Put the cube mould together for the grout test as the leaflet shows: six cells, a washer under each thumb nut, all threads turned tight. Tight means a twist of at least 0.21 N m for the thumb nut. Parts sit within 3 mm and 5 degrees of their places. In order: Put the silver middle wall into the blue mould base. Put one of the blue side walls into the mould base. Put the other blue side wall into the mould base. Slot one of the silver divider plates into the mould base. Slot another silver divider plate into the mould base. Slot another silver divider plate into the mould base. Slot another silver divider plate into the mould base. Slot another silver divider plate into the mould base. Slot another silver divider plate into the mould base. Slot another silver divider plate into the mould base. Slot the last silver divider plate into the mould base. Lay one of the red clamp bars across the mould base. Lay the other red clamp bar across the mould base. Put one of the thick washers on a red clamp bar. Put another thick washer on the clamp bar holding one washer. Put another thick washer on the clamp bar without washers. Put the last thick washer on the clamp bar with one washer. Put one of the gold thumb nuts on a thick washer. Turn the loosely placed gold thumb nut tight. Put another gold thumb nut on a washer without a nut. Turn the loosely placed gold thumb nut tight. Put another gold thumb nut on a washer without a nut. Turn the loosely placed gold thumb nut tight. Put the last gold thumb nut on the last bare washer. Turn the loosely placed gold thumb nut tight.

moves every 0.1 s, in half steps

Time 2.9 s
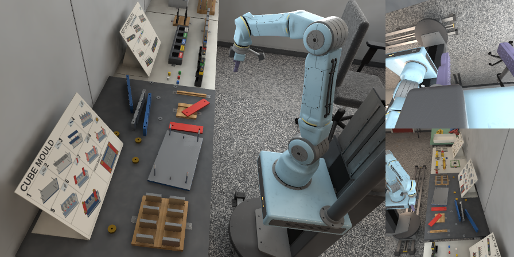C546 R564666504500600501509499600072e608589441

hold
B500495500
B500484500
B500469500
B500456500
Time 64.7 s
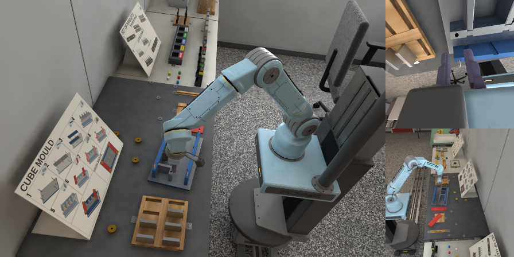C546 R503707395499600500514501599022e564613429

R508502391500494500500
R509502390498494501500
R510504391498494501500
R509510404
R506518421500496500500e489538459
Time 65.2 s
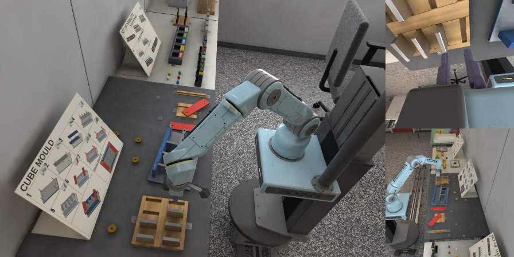C546 R505708366499600499509501600022e563621412

R503528452
R503534479
R501522494
hold
hold
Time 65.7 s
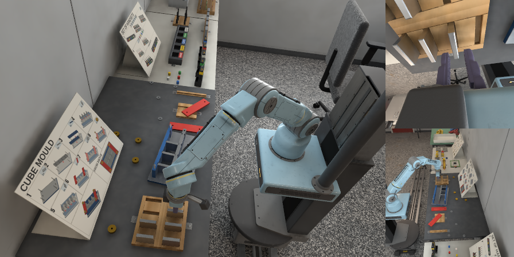C546 R505714362499600499508501600022e561626408

hold
R500510500499500498500
R500520500
R498530501
R500534500
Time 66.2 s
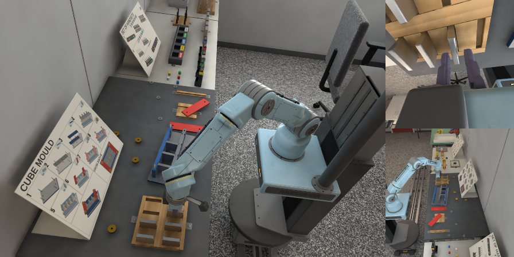C546 R505718362500600499508501600022e559628408

R500532500
R500526500500500500490
R501514502
R501504504
hold
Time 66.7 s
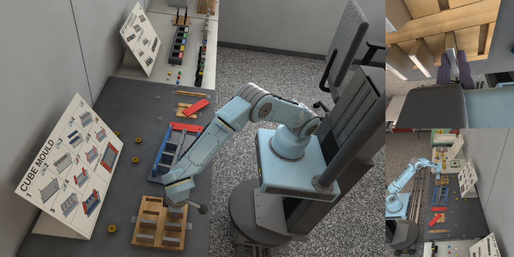C546 R505723362500600499508501600012e558630407

hold
R500502500500500500488
hold
hold
hold
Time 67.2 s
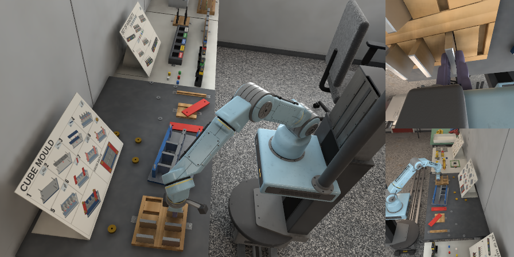C546 R505723362500600499508501600009e558630408

hold
hold
R500480500
R501456504
R499428523
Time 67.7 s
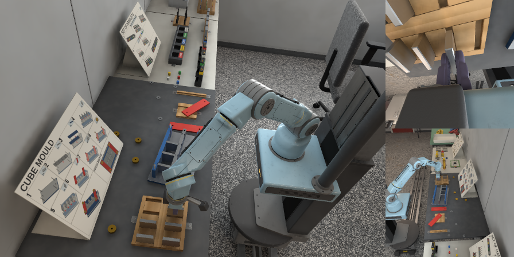C546 R505717363500600499508501600009e559628408

R498414543
R497420567499502498500
R497440584499504498500
R494464598500504500500
R493482604500504500500
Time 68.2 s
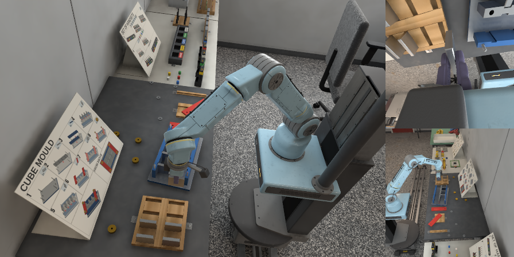C546 R505701385500600498511502599009e565614422

R495492605502506499500
R495496610502506499500
R495498610501504502500
R495500610500504500500
R496498607502506499500
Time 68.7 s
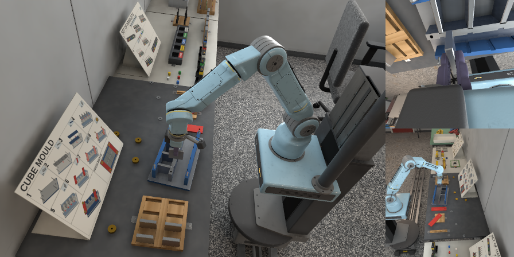C546 R503701414500600498516501599009e567607437

R496498607
R495498610500504500500
R495500610500506500500
R496504604503506501500
R496508597503504501500
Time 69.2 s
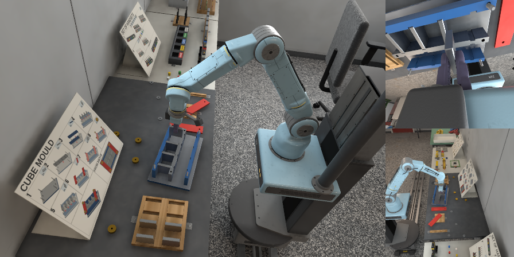C546 R502701443500600500520500598009e569605451

R499520573501502502500
R502528545
R502522518
R501514504
R500508500
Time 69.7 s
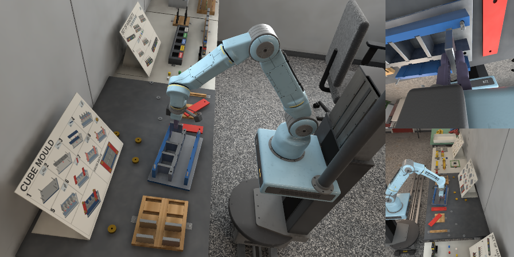C546 R503707452499600500521500598009e567606456

R500506500
hold
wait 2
R501498497
R502500496
hold
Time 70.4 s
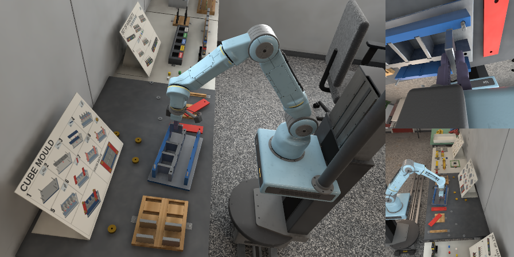C546 R503707452499600500521500598009e566607455

R500502500
R500504500
R500506500
R500508500
R500510500
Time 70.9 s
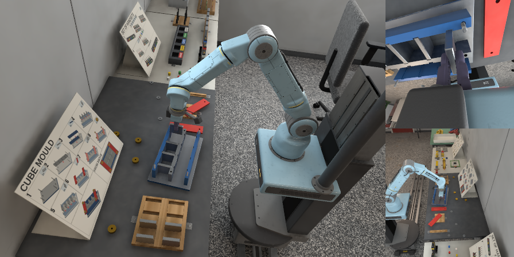C546 R503709452499600500521500598009e566607455

hold
R500500500
hold
hold
R500514500
R500530500
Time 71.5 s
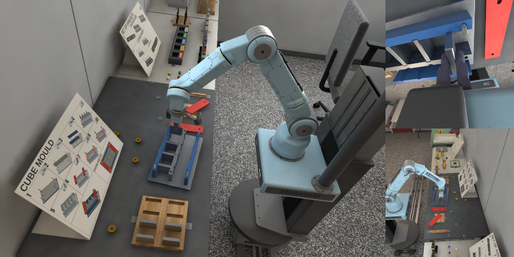C546 R503711452499600500521500598009e565608455

R500542500
R502542499
R502532499
R500520500500500500513
hold
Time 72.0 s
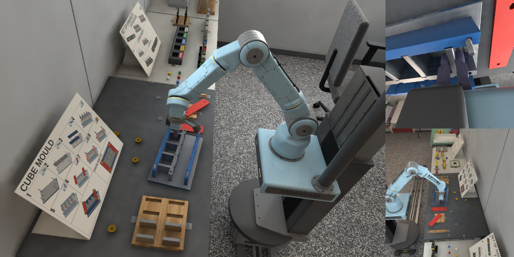C546 R503721452499600500521500598010e560613455

hold
hold
hold
hold
R499482498
R498462494
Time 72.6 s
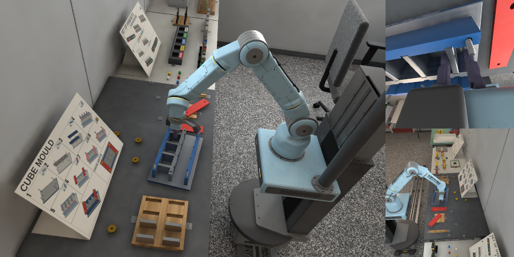C546 R503719452499600500521500598022e561612455

R500446483
R502444467
R502456438500498500500
R501472410
R502488397500496500500
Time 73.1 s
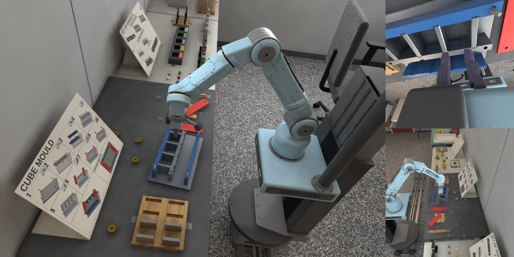C546 R503707439499600500520500598022e566607449

R502496397500496500500
R502500397500496500500
R502500397500496500500
R502500397500496500500e491516455
R503500398500496500500
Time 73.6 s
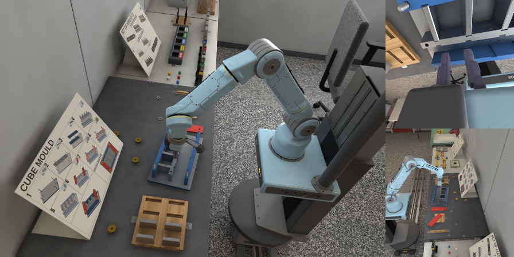C546 R503707410499600500516500599022e565610435

R502500397500496500500
R503500394500496500500
R500500398500496500500
R502500400500496500500
R502500397499496498500
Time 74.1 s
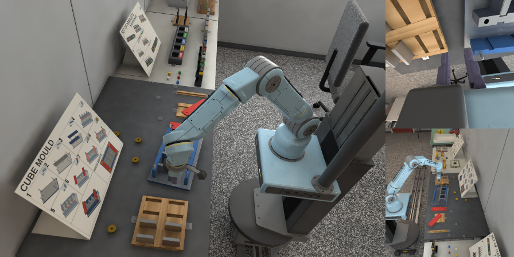C546 R504706382499600501513499599022e563616420

R503500398499496498500
R503502398498496501500
R503506401
R502514411500498500500
R501522427500496500500
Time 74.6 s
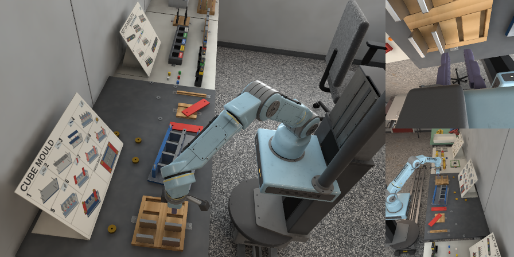C546 R504708355500600500510500600022e562628404

R501532456
R500534483
R499522496
hold
hold
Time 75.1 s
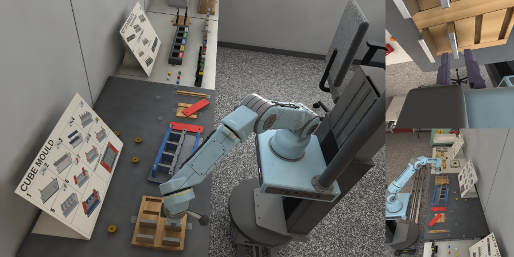C546 R504714349500600500508500600022e560634400

hold
R498510501
R497520502
R498530501501500502500
R500534500
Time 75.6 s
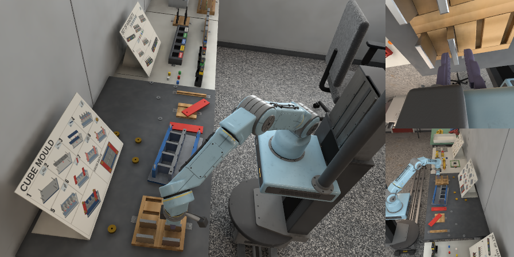C546 R504718349499600500509500600022e560636399

R500534500
R498526501500500500490
R499512503
R501504504
hold
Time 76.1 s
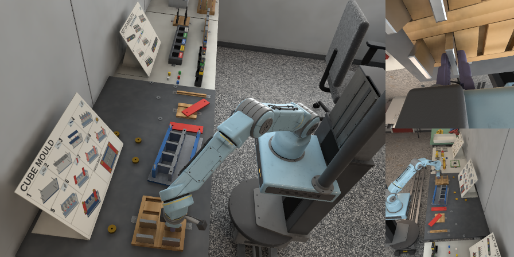C546 R504723350499600500508500600012e559638399

hold
R500500500500500500488
hold
hold
hold
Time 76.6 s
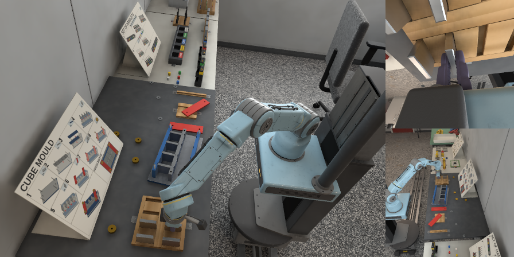C546 R504723350499600500508500600009e559638399

hold
hold
R501478502
R501454504
R501424519
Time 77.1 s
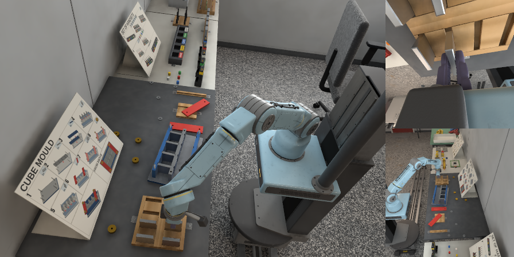C546 R504717351499600500508500600009e560635400

R502410538500502500500
R503410561
R504426577499504498500
R506452590501506497500
R508470604502508499500
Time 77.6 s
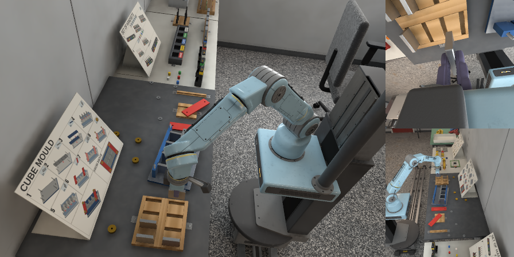C546 R505698371499600500512500599009e566618413

R507488609500510500500
R507496609500510500500
R508506608500508500500
R509516605500508500500
R506532580
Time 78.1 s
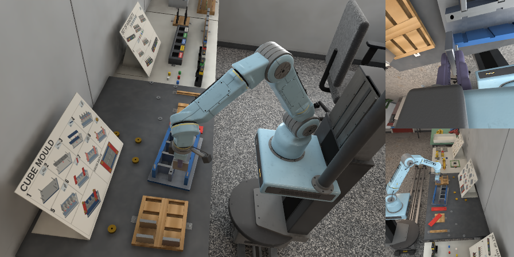C546 R508700400499600500521501598009e570607429

R506542552e488502525
R505534525
R502518511501502502500
R501508502
R500504500
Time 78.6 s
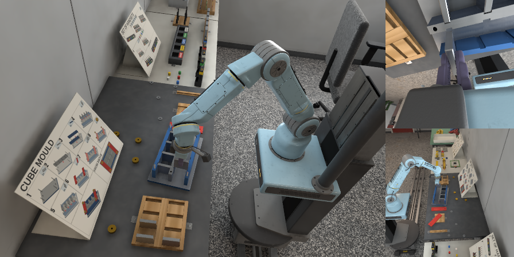C546 R509707405499600500521500598009e568608432

hold
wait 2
R499502498499498498500
R497504499
R498504501499498498500
R500502500
